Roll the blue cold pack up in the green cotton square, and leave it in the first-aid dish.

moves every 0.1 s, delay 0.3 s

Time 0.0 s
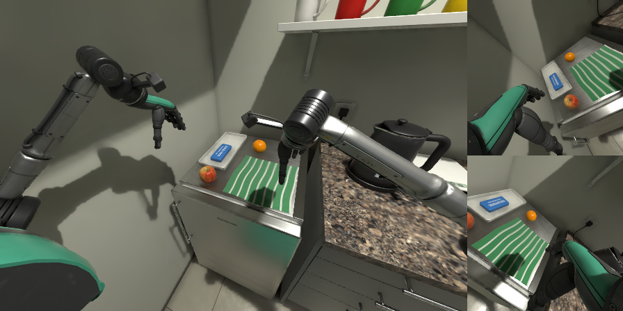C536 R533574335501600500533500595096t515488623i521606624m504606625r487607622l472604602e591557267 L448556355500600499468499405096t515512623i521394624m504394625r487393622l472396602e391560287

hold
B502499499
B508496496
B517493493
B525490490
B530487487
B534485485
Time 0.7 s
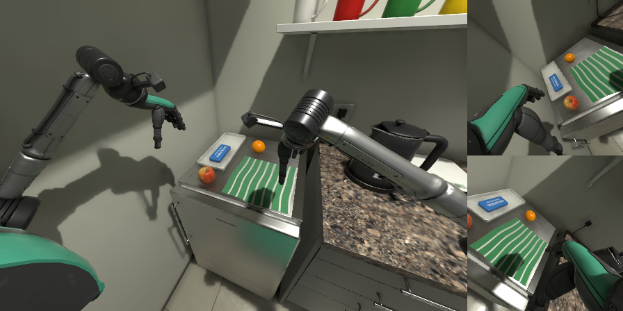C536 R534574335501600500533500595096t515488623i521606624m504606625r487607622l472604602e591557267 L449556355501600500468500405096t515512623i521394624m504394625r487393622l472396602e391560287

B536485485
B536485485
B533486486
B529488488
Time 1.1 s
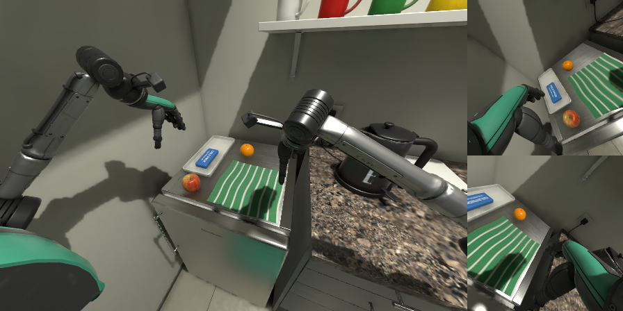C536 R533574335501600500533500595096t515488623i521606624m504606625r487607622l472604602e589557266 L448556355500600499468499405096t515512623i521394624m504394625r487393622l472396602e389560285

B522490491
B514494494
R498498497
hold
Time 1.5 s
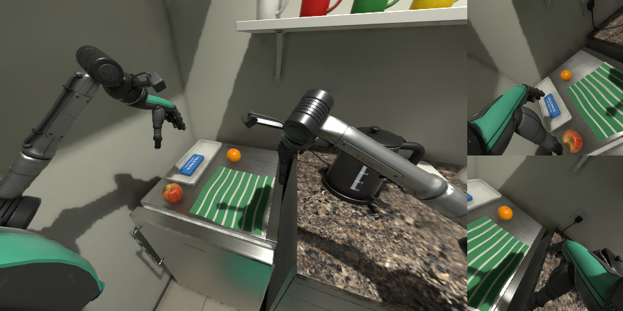C536 R533574335500600499533501595096t515488623i521606624m504606625r487607622l472604602e591556266 L448556354500600499468499405096t515512623i521394624m504394625r487393622l472396602e390560287

hold
hold
L502500501
hold
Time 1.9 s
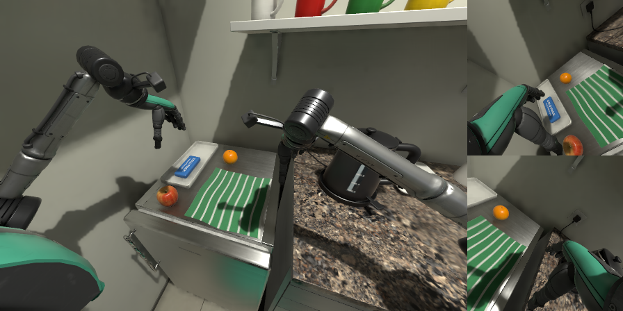C536 R533574335501600500533500595096t515488623i521606624m504606625r487607622l472604602e592557267 L448556355500600499468499405096t515512623i521394624m504394625r487393622l472396602e392560288

hold
hold
R499500499 L499500499
R500506500e506493501 L500506500e499505500
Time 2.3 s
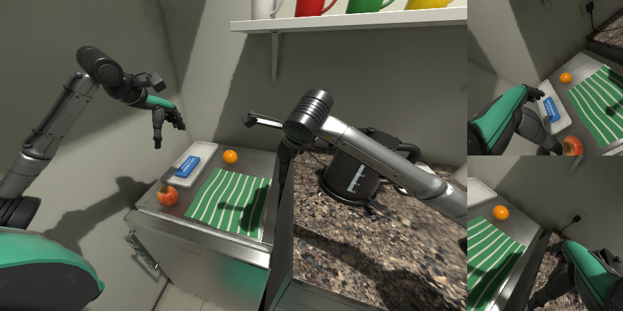C536 R533574335501600499533500595096t515488623i521606624m504606625r487607622l472604602e591557267 L448556355500600499468499405096t515512623i521394624m504394625r487393622l472396602e391560287

R501515501e511491502 L501515501e499512501
R501523501499500500500e512496503 L501523501499500500500e498519501
R500527501e510502503 L500527501e497522500
R500525500e508507504 L499526501e497522500
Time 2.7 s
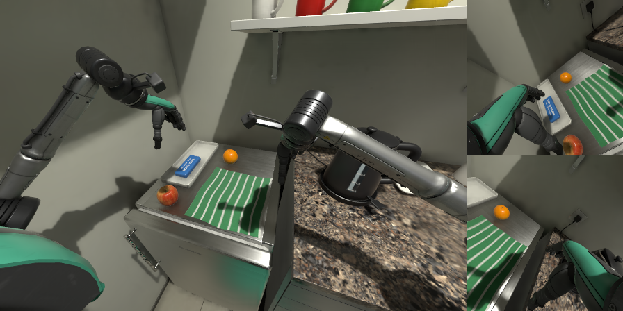C537 R533575334501600500533500595096t515488623i521606624m504606625r487607622l472604602e593552267 L448557354500600499468499405096t515512623i521394624m504394625r487393622l472396602e390560287

R500521500e507511505 L499522500e498522502
R500520500e506513505 L500521499e499522503
R500521499e505512505 L501521499e499523502
R500518499e505510505 L500518500e499520503
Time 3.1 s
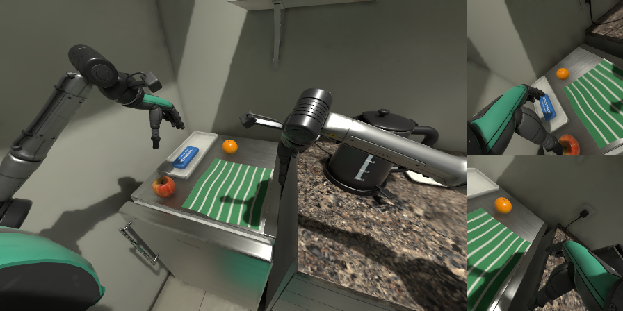C539 R532575330501600499532501595096t515488623i521606624m504606625r487607622l472604602e595543264 L447557350500600499468499405096t515512623i521394624m504394625r487393622l472396602e388557282

R499512499e505508506 L499512499e499517504
R499505499501500500500e503502504 L499505498e499510504
R500499499e502497501 L499499498501500500500e499503502
hold
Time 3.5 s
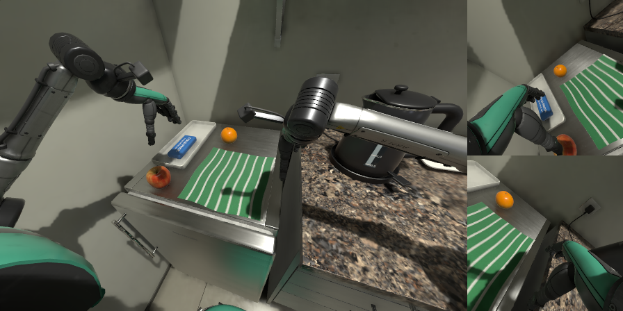C541 R530572326501600499532501595096t515488623i521606624m504606625r487607622l472604602e596538263 L445554346500600499469499405096t515512623i521394624m504394625r487393622l472396602e386557279

hold
hold
hold
R499501500
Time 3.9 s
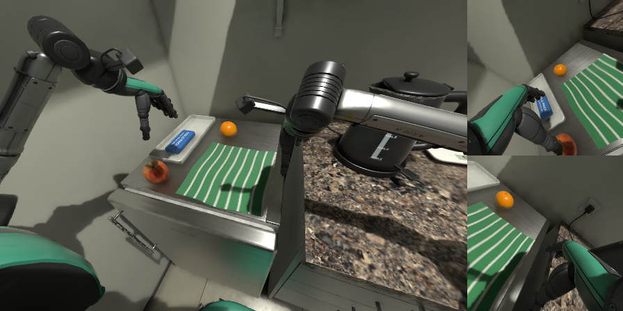C541 R530570325501600500532500595096t515488623i521606624m504606625r487607622l472604602e596535262 L445552344500600500469500405096t515512623i521394624m504394625r487393622l472396602e385555279

R498502499499500502500
R496503497498499505500e502501498
R493505495496499507500e503500497
R490506493495500510500e505500496 L501500500
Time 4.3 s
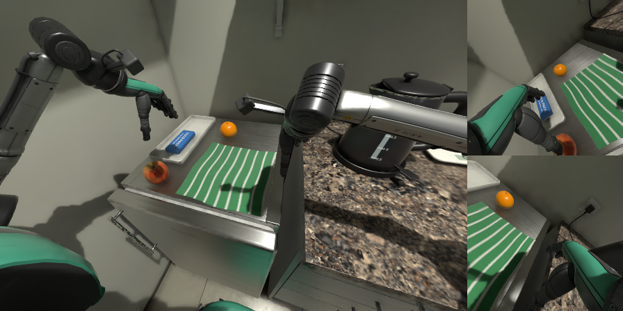C541 R529570325500600499532501595096t515488623i521606624m504606625r487607622l472604602e596535262 L445552345500600499469500405096t515512623i521394624m504394625r487393622l472396602e385556278

R487507490493500513500e505501496
R484507488492500516500e507502494
R481505486491501519500e508501493
R478503484489502522500e509502492
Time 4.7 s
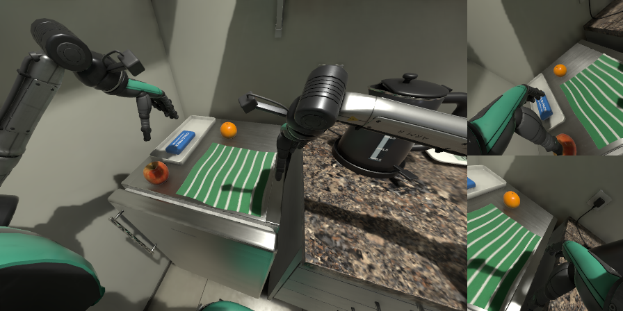C541 R525573322486599492531512594096t515488623i521606624m504606625r487607622l472604602e598536261 L445552345500600499469500405096t515512623i521394624m504394625r487393622l472396602e385556279

R476500482487503525500e510503491
R475495482486505528500e511502489
R475489481484508531500e511503488
R475481482482510533500e512503487
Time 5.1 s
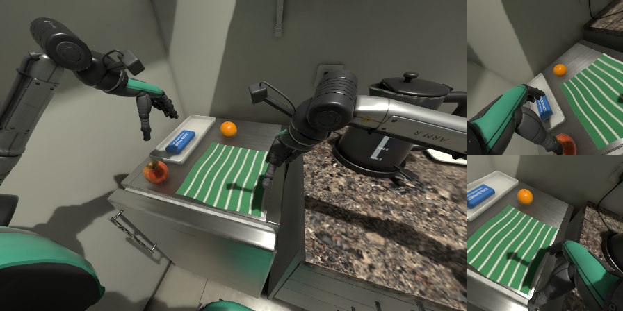C541 R513573314451584477525539589096t515488623i521606624m504606625r487607622l472604602e601536258 L445552345500600499469500405096t515512623i521394624m504394625r487393622l472396602e385556279

R476474486480512536500e512503486
R480466491478514537500e512503485
R485459497476517539500e512503484
R492454503474520540500e511503484
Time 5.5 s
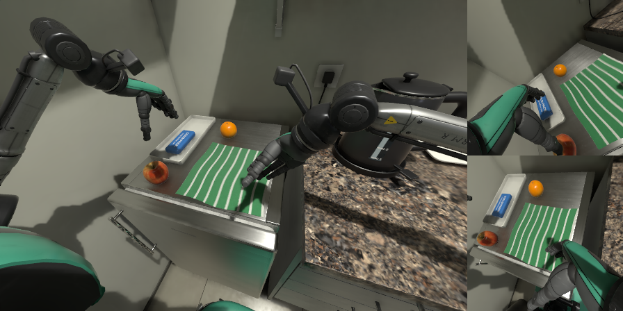C541 R502565307419550470513566574096t515488623i521606624m504606625r487607622l472604602e606537253 L445552345500600499469500405096t515512623i521394624m504394625r487393622l472396602e385556279

R500450511472521540500e512503483
R509449519470522540500e511502484
R519451526469524541500e510502484
R527455530467525541500e510502483
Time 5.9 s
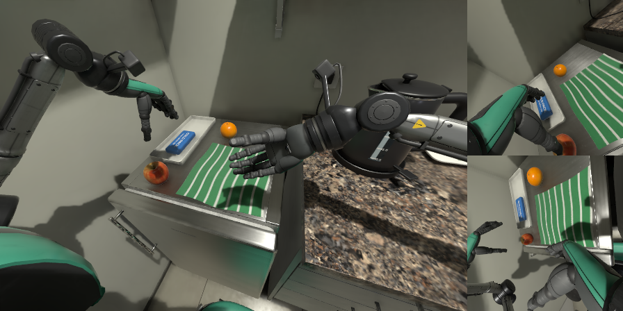C541 R498542311402482494481589541096t515488623i521606624m504606625r487607622l472604602e611538246 L445552345500600499469500405096t515512623i521394624m504394625r487393622l472396602e385556279

R534462532466524540500e508501485
R539471533464523539500e507501486
R542482532463522538500e506501488
R542492529463521536500
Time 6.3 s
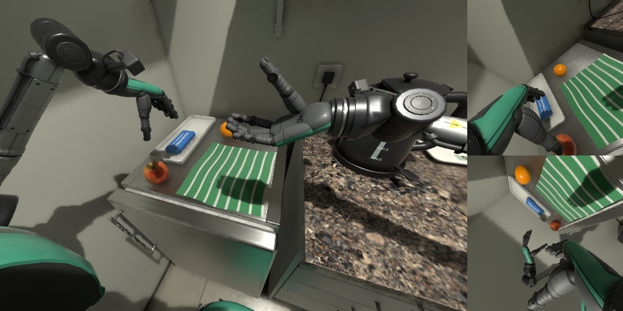C541 R508524323427443538445582516096t515488623i521606624m504606625r487607622l472604602e615538240 L445552345500600499469500405096t515512623i521394624m504394625r487393622l472396602e385556279

R541504525463520534500
R538511519463520532500e504499491
R535518512463519530500e503499492
R529524505464517528500
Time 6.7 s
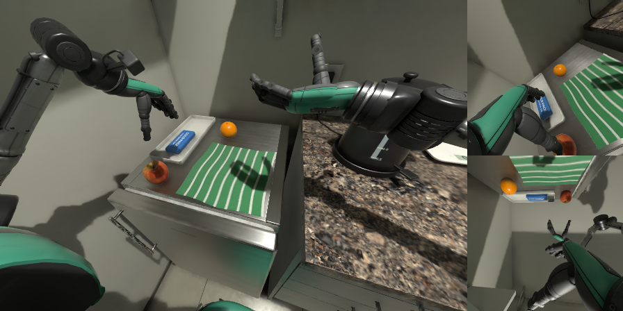C541 R528520337477452584412547503096t515488623i521606624m504606625r487607622l472604602e617537235 L445552345500600499469499405096t515512623i521394624m504394625r487393622l472396602e385556279

R523527499465515526500
R517527492466514522500e502495495
R510526486467512519500e501495497
R504525480468510517500e501496498
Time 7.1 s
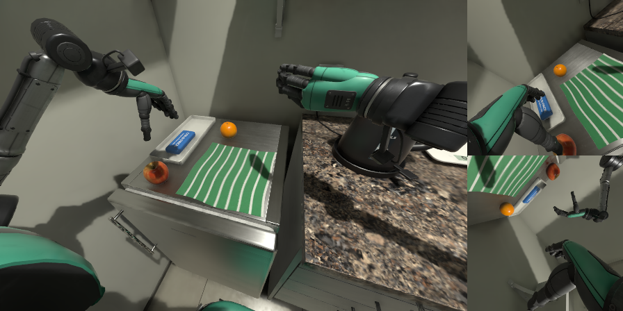C541 R542531341512500599401511512096t515488623i521606624m504606625r487607622l472604602e618536232 L445552345500600499469500405096t515512623i521394624m504394625r487393622l472396602e385556279

R500521476470509515500e500494499
R497519473472507512500e500494499
R494514471474505510500e500495500
R493513469475504508500
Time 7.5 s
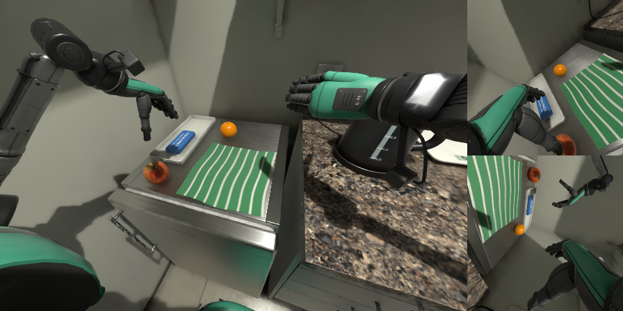C541 R545544333521548585404495527096t515488623i521606624m504606625r487607622l472604602e619534230 L445552345500600499469499405096t515512623i521394624m504394625r487393622l472396602e385556279

R492510469477502507500
R492507469480501505500
R493505471482501504500
R494503473484500503500
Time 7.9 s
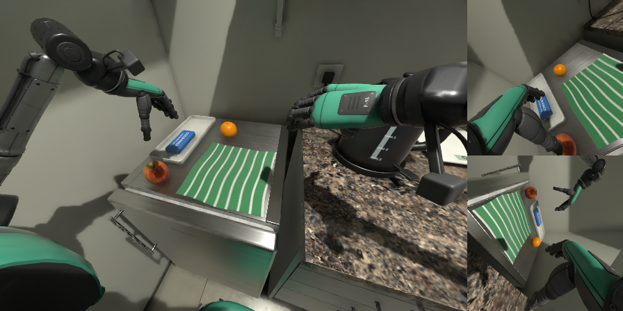C541 R542551317517579558406494535096t515488623i521606624m504606625r487607622l472604602e619532230 L445552345500600499469499405096t515512623i521394624m504394625r487393622l472396602e385556279

R494502477486500502500
R495502480488500502500
R497501484491500501500
R498500489494499501500
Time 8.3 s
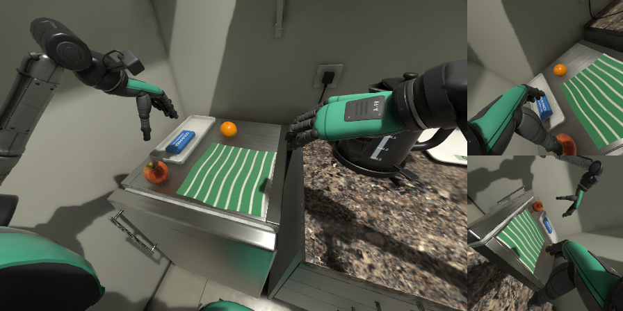C541 R539553307514590542407498536096t515488623i521606624m504606625r487607622l472604602e619531230 L445552345500600499469500405096t515512623i521394624m504394625r487393622l472396602e385556279

R499500493496499500500
R500500497498500500500
hold
hold
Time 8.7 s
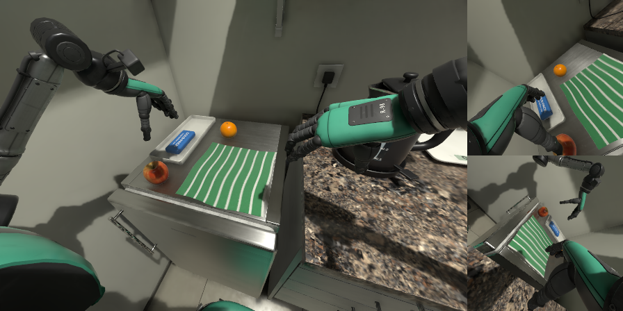C541 R538553301512594533407500536096t515488623i521606624m504606625r487607622l472604602e619530230 L445552345500600499469500405096t515512623i521394624m504394625r487393622l472396602e385556279

R500502500t500501501i500499501m500498500r500498500l500499501 L498507510501510501500
R500505500t500507501i500493501m500493500r500493500l500495503 L496514520503521503500
R499506500t500511501i500488501m500488500r500488500l500492504 L495518524504526503500
R499506500t500515501i500486501m500488500r500488500l501492504 L495518525505527503500
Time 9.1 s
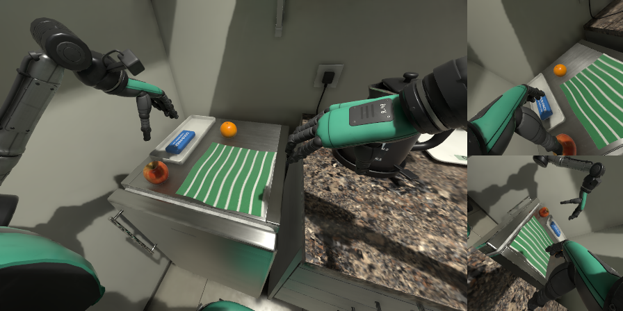C541 R538554301512594532407500536096t515489623i521604625m504605625r488605622l472604603e619530230 L444554348499600500460500409096t515512623i521394624m504394625r487393622l472396602e386556279

R500506500t500513500i500488500m500488500r500488500l501492504 L495518525504527503500
R501506500t500512500i500489500m500488500r500488500l500493503 L495517525504527504500
R500505500t500513500i500489500m500488500r500488500l500491502 L495517524505527503500
R500505500t500507500i500490500m500488500r500489500l500488501 L495518525505527503500
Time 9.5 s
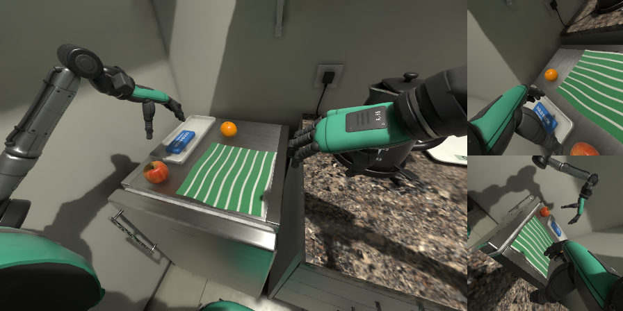C541 R538556301512594532407500536072t515504624i521590626m504592625r488592622l472595607e619531229 L442561357496600506431502428096t515512623i521394624m504394625r487393622l472396602e388560280

R500506500t500504500i500495500m500495500r500495500l500489500 L494518525505527503500
R500506500t500503500i500497500m500496500r500496500l500496500 L494518525505526504500
R500506500l500498500 L494518525504526504500
R500505500t500505500i500496500m500498500 L495517525504527504500
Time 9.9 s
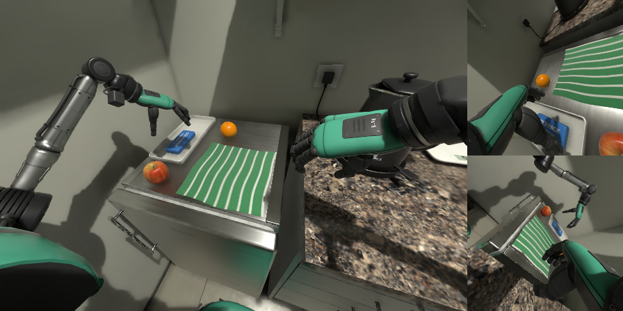C541 R538559301512594532407500536049t515514624i521578626m504578625r488579622l473581609e619532229 L440568368497599514408503460096t515512623i521394624m504394625r487393622l472396602e393561286

R500506500t500501500i500499500 L495517525505527504500
R500506499 L494517525505527504500
R500505499 L494515523504525504500
R500504500i500501500 L495512520504521503500
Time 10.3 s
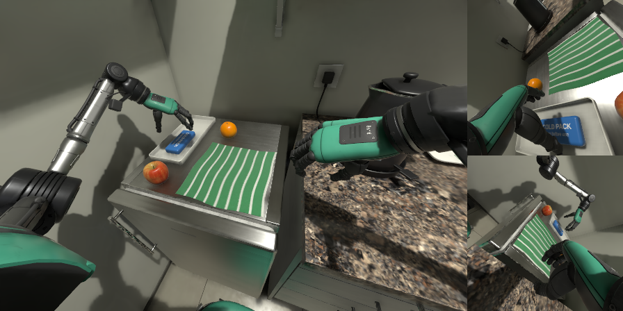C541 R538561301512594532407500536043t515518624i521575626m504576625r488577622l472579609e619533229 L437576379499598521400499498096t515512623i521394624m504394625r487393622l472396602e404560296

L497507512503512502500
hold
R500499499
L499500499500500500500
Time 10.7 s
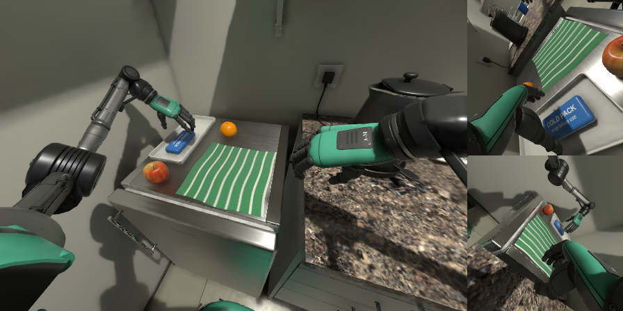C541 R538563301512594532407500536044t515517624i521576626m504576625r488577622l472579609e619534228 L436581387503597526404496527096t515512623i521394624m504394625r487393622l472396602e414553305

hold
hold
R500500500
hold
